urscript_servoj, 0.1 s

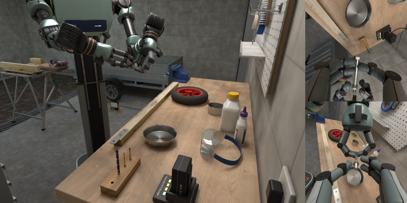R joints 57 -13 41 54 -91 -17, 642 96 1224, -9 87 -48, 87 31 38, 19, tips 0 -19 145, 12 18 146, -12 18 146. L joints 33 2 94 28 -99 -158, 637 152 1186, 40 -43 -81, 91 28 30, 1, tips 0 11 129, 12 -7 130, -12 -7 130. Torso joints 918. Camera 1409 -112 1390, -86 35 -38, 38 93 0
servoj([0.9931, -0.2261, 0.7173, 0.9385, -1.5858, -0.2923]) # right
rq_move(216) # right
set_thumb([0.000, -0.019, 0.145]) # right
set_index([0.012, 0.018, 0.146]) # right
set_middle([-0.012, 0.018, 0.146]) # right
servoj([0.5727, 0.0432, 1.6361, 0.4927, -1.7333, -2.7500]) # left
rq_move(254) # left
set_thumb([0.000, 0.011, 0.129]) # left
set_index([0.012, -0.007, 0.130]) # left
set_middle([-0.012, -0.007, 0.130]) # left
set_torso([0.918])

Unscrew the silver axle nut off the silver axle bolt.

servoj([1.0027, -0.2255, 0.6999, 0.9436, -1.5854, 0.1815]) # right
rq_move(215) # right
set_index([0.012, 0.019, 0.146]) # right
set_thumb([0.000, -0.004, 0.118]) # left
set_index([0.012, 0.005, 0.122]) # left
set_middle([-0.012, 0.005, 0.122]) # left
